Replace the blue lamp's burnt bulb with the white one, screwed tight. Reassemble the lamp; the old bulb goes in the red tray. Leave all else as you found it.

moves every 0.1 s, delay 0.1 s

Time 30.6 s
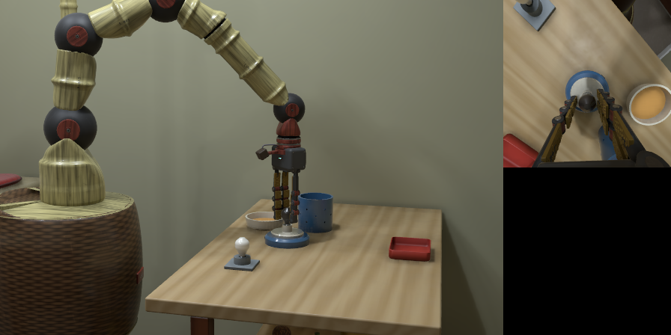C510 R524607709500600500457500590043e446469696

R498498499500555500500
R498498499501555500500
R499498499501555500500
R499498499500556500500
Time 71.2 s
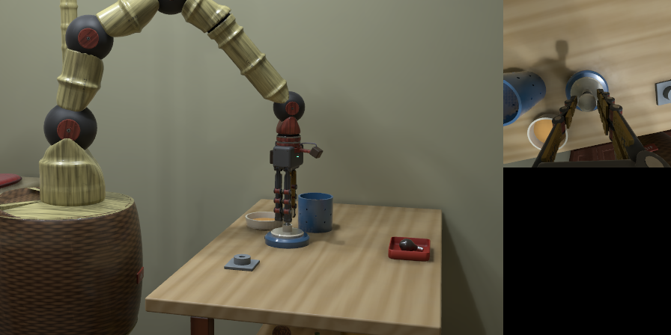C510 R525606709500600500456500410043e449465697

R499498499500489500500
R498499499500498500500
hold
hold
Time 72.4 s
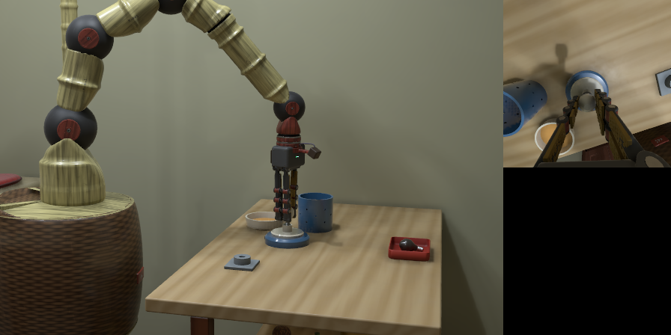C510 R525606709500600500435500424032e449465697

R499499499500556500500
R499499500500555500500
R499499500500555499500
R499499500500555499500
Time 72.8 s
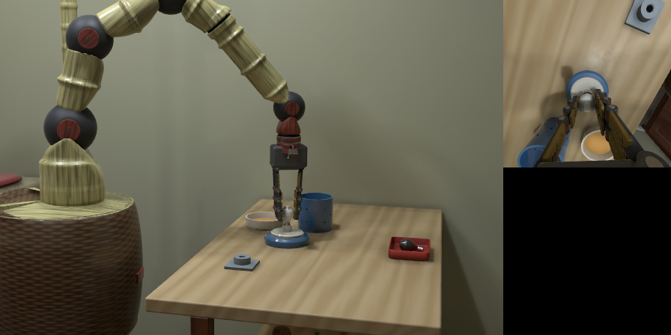C510 R525606709500600500401500486032e449465697

R499499500500555500500
R499499500500555500500
R499499500500556499500
R499499500500556499500
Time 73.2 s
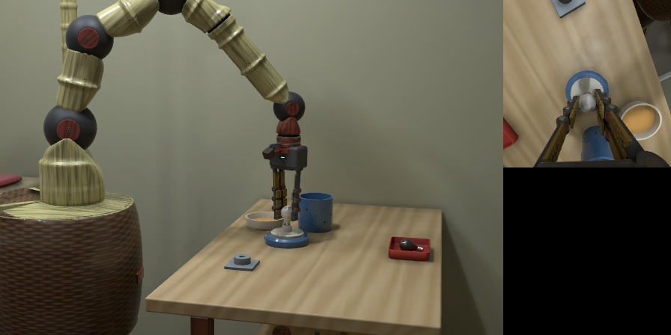C510 R524606709499600500430500571032e449465697

R499499500500555499500
R499499499500555499500
R499499499500555500500
R499499499500555500500
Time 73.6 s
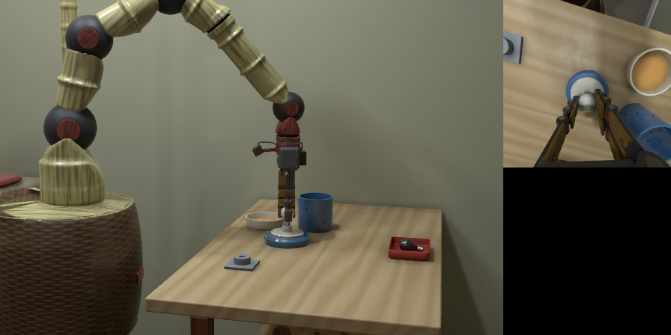C510 R524606709500600500506500600032e449465697

R499499499500555499500
R499499499500555499500
R499499499500555500500
R500499499500556500500
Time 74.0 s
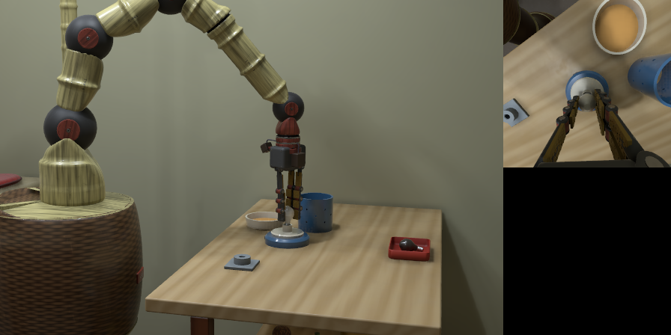C510 R524607709500600500577500564032e449465697

R499499499500556500500
R499499499500555500500
R499499499500555499500
R499499499500555499500
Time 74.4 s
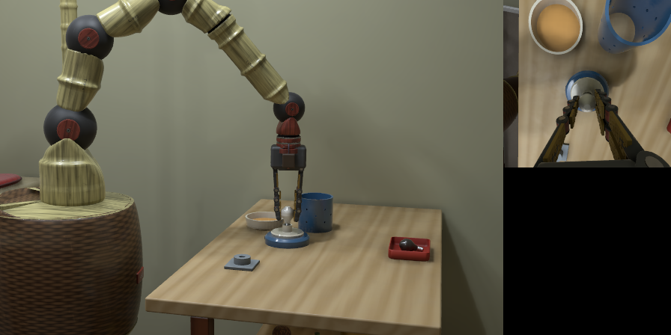C510 R524607709500600500599500486032e449465697

R499499499500555500500
R499499499500555500500
R499499499500552500510
R499499499500534500500
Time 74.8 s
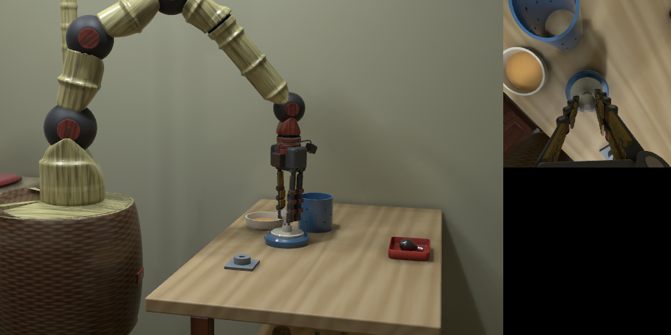C510 R525607709500600500557500418032e449465697

R499499499500514500500
hold
R499498499
hold
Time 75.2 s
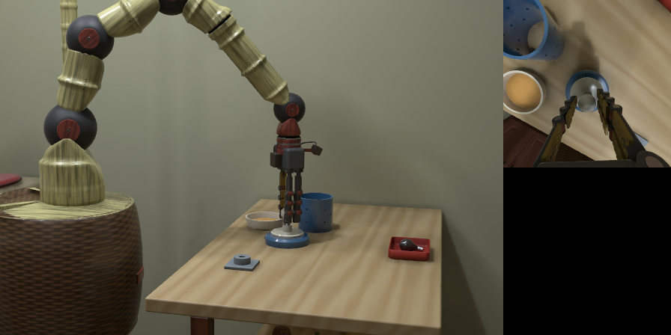C510 R525607709500600500538500408043e449465697

hold
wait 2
R499498499500477499500
R499498499500454500500
R498498499500446500500
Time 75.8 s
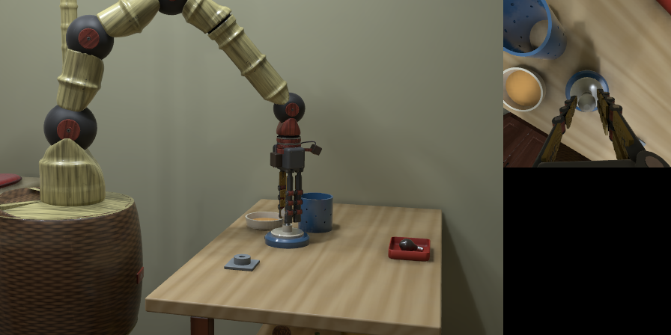C510 R525607709500600500542500409043e449465697

R499499499500445500500
R499498499500445500500
R499498499500445500500
R499498499500444500500
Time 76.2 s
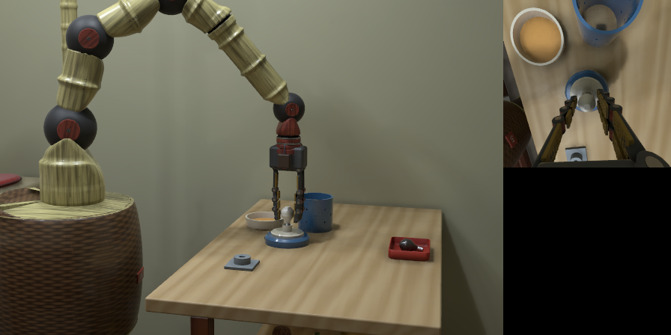C510 R525607709500600500597500478043e449465697

R498499499500444500500
R498498499500445500500
R499498499500445500500
R499498499500445500500
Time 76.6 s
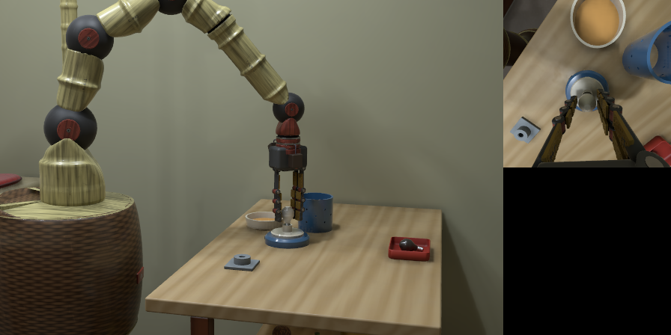C510 R524607709500600500587500548043e449465697

R499499499500445500500
R499499499500445500500
R499498499500445500500
R499498499500445500500
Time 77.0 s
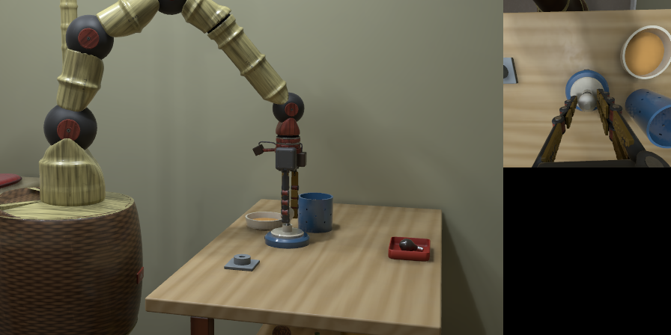C510 R525607709500600500523500597043e449465697

R499498500500444500500
R499499500500444500500
R499498499500445500500
R499498499500445500500
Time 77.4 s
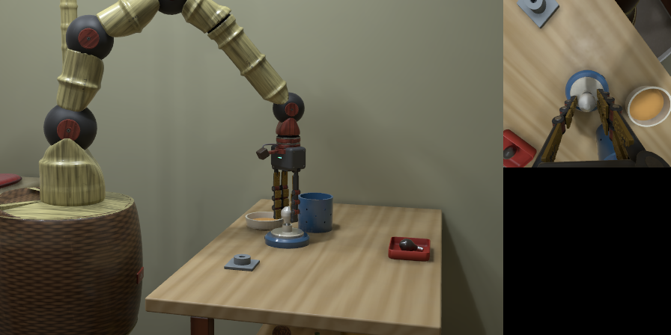C510 R525607709500600500444500583043e449465697

R499498499500445500500
R498499499500445500500
R499498499500445500500
R499498499500445500500
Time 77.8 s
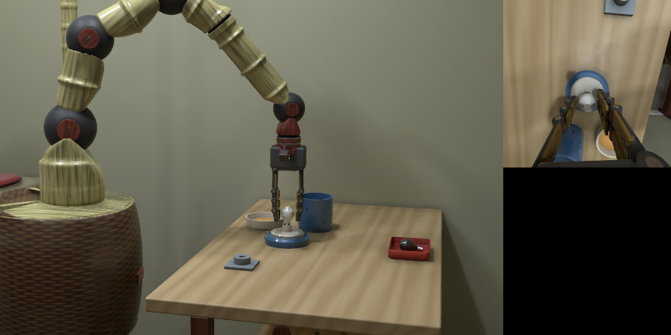C510 R524607709500600500400500504043e449465697

R499498499500444500500
R498499499500444500500
R499498500500445500487
R499498500500445500500
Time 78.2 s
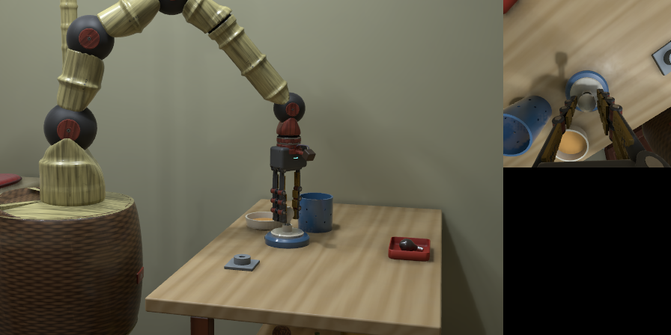C510 R525607709500600500430500429043e449465697

R499498499500449500500
R498499499501468500500
R499498499501488500500
hold
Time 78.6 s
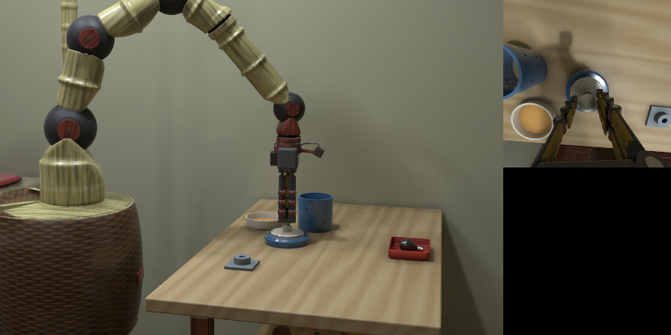C510 R524607709500600500491500400037e449465697

R499498499
hold
R499498499500500499496
hold
hold
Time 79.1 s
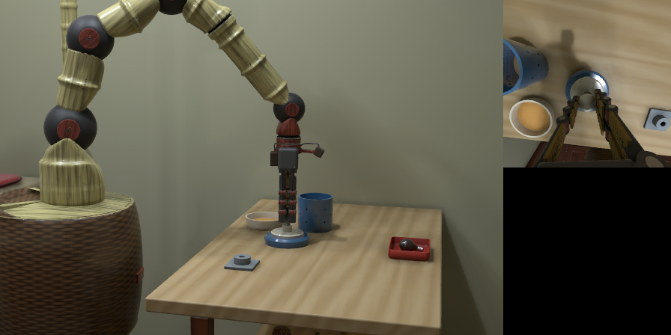C510 R524607709500600500493500400033e449465697

R499498499500523500500
R499498499500547500500
R499498499500555500500
R499498499500555500500
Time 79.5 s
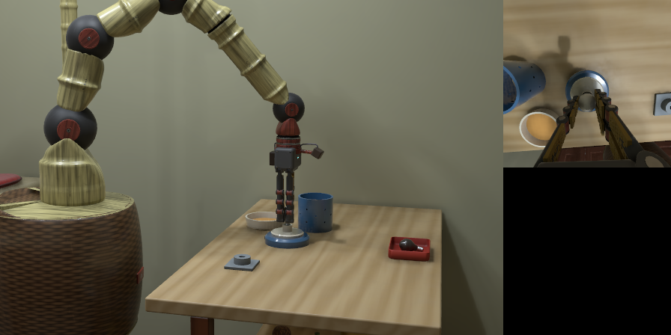C510 R524607709500600500460500408032e449465697

R499498499500555500500
R499498499500555500500
R499498499500555500500
R499498499500555500500
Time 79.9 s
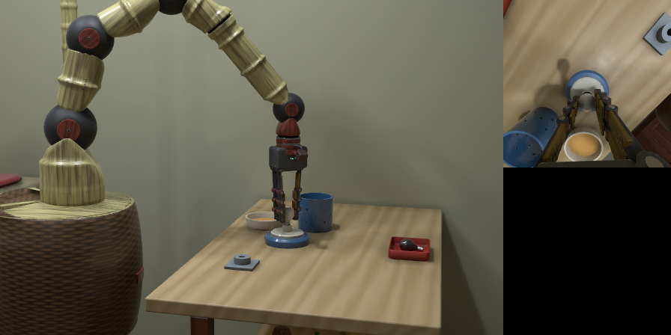C510 R524607709500600500409500458032e449465697

R499498499500555500500
R499498499500555500500
R499498499500556500500
R499498499500556500500
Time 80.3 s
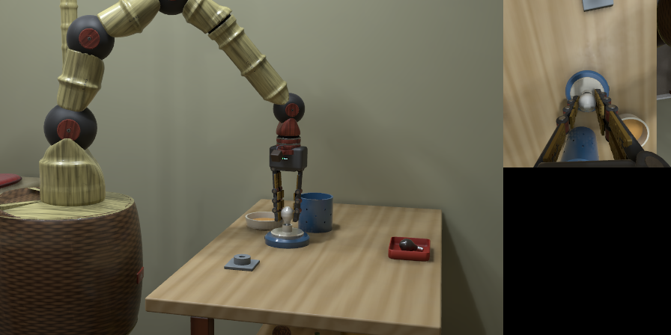C510 R525607709500600500412500547032e449465697

R499498499500555499500
R499498499500555499500
R499498499500555500500
R499498499500555500500
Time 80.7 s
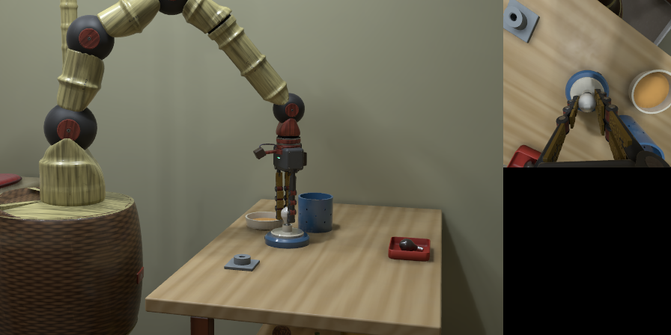C510 R525607709500600500476500597032e449465697

R499498499500555499500
R499498499500555499500
R499498499500555500500
R499498499500556500500
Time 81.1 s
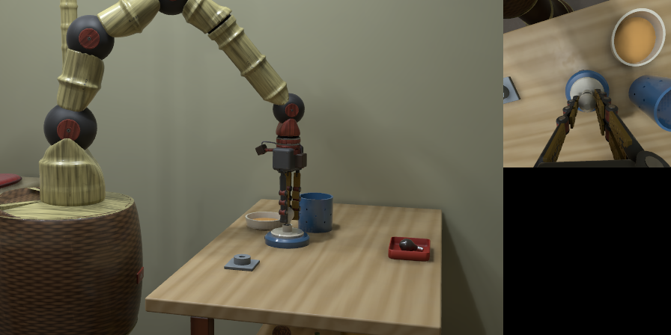C510 R524607709500600500555500584032e449465697

R499498500500556500500
R499498500500555500500
R499498499500555499500
R499498499500555499500
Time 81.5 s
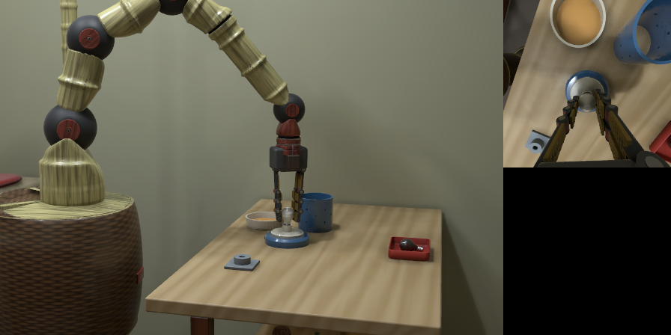C510 R524607709500600500597500526032e450465697

R499498499500555500500
R499498499500555500500
R499498499500555499500
R499498499500552499510
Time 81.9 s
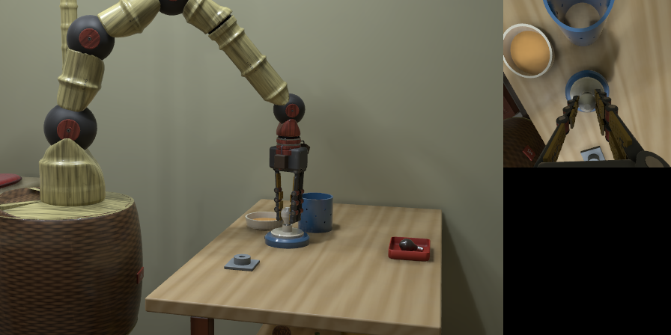C510 R524608709500600500578500438032e450465697

R499498499500534500500
R499498499500514500500
hold
hold
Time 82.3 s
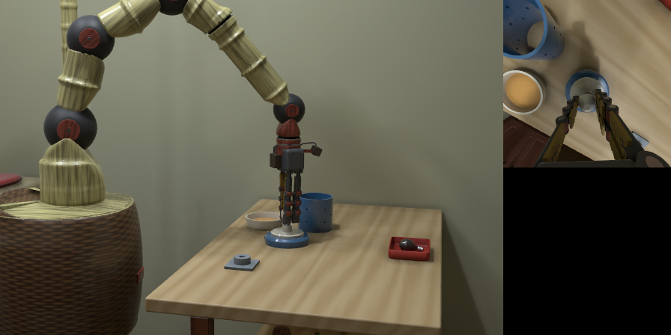C510 R525607709500600500537500407037e450465697

R498498500500500500500
hold
R499499499
hold
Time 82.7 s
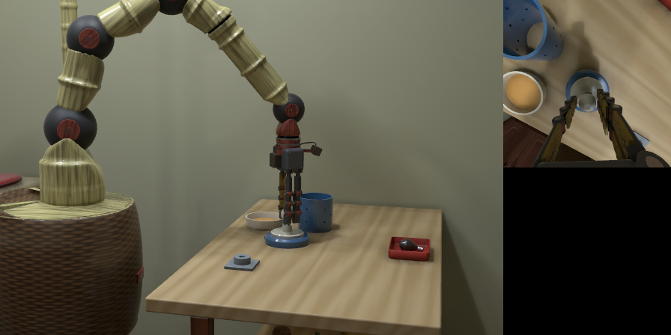C510 R524607709500600500537500407043e449465697

hold
hold
R499498499500478500500
R499498499500456500500
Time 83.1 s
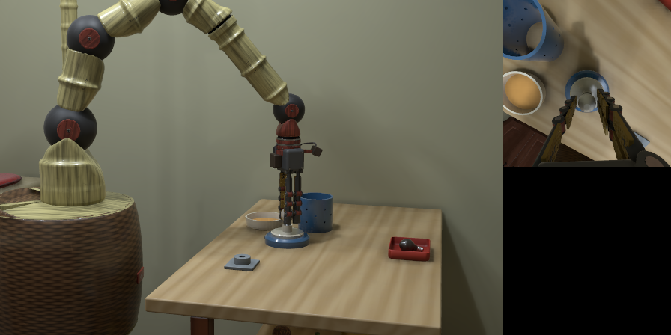C510 R524608709500600500540500408043e450465697

R499498500500448500500
R499498500500447500500
R499498499500447500500
R499498498500447500500
